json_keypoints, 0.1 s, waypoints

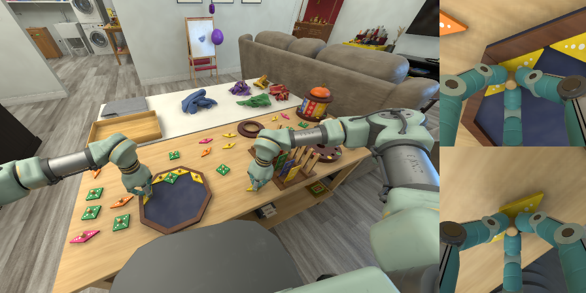R 426 -243 26, 0 0 -100, -92 -39 0, 8, tips 0 -13 146, 10 6 147, -11 6 147. L 480 201 37, 0 -1 -100, 91 -42 0, 11, tips 0 12 147, 13 -7 146, -12 -7 147. Base. Head -12 43. Camera 107 -17 583, 71 -15 -68, -21 -98 0
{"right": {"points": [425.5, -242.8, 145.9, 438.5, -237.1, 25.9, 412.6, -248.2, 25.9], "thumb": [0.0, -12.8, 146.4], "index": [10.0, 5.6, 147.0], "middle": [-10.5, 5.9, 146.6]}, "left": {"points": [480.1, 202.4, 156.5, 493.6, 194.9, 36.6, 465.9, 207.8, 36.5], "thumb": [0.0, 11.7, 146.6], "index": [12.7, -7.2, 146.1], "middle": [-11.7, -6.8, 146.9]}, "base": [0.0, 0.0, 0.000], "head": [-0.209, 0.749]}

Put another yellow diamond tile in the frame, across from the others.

{"right": {"points": [425.7, -243.1, 151.5, 434.8, -238.8, 31.5, 416.4, -246.5, 31.5], "thumb": [0.0, -8.5, 144.8], "index": [2.2, 1.1, 141.8], "middle": [-2.8, 1.4, 142.3]}, "left": {"points": [479.7, 201.4, 161.2, 495.6, 194.0, 41.2, 463.9, 208.8, 41.2], "thumb": [0.0, 14.0, 146.4], "index": [15.2, -8.9, 146.2], "middle": [-12.3, -7.4, 146.8]}, "base": [0.6, 0.2, 0.000]}
